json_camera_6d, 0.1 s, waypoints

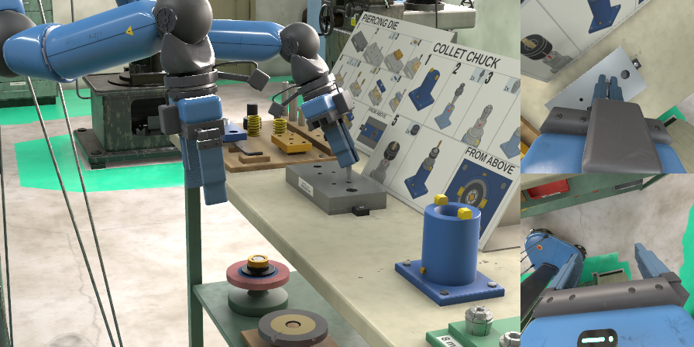R -73 17 1152, 11 97 23, 30 19 -93, 94. L 158 -27 1556, 40 91 6, -46 26 -85, 9. Base. Camera 489, 0 -96 -29
{"right": {"position": [-0.073, 0.017, 1.152], "rotation": [0.947, -0.177, 0.269, 0.301, 0.191, -0.934], "gripper": 0.094}, "left": {"position": [0.158, -0.027, 1.556], "rotation": [0.793, -0.315, -0.521, -0.458, 0.255, -0.852], "gripper": 0.009}, "base": [0.000, 0.000, 0.000]}

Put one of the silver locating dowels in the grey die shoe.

{"right": {"position": [-0.072, 0.017, 1.152], "rotation": [0.947, -0.177, 0.269, 0.301, 0.191, -0.934], "gripper": 0.094}, "left": {"position": [0.158, -0.025, 1.556], "rotation": [0.796, -0.310, -0.520, -0.457, 0.256, -0.852], "gripper": 0.000}, "base": [0.000, 0.000, 0.000]}
